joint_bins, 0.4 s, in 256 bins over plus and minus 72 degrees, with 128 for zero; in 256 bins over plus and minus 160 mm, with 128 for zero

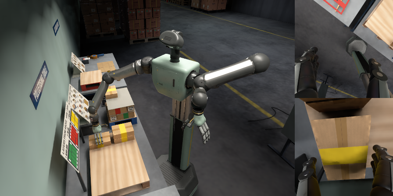R joints 67 49 -114 63 -46 4 49, 504 -464 165, 0 0 -100, 51 86 0, 126, tips 0 -81 142, 23 79 143, 0 80 143, -23 80 144. L joints 3 127 9 141 -66 32 -120, 332 353 610, 0 0 -100, 0 -100 0, 126, tips 0 76 145, 23 -74 147, 0 -74 147, -23 -74 147. Torso joints 921. Base. Camera 1063 703 1364, -60 -58 -55, -68 73 -3

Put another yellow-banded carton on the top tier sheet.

126 126 128 124 130 129 127 255 128 128 128 128 128 128 128 128 128 128 128 128 128 128 128 128 128 128 128 255 128 128 128 128 128 128 128 128 128 128 128 128 128 128 128 128
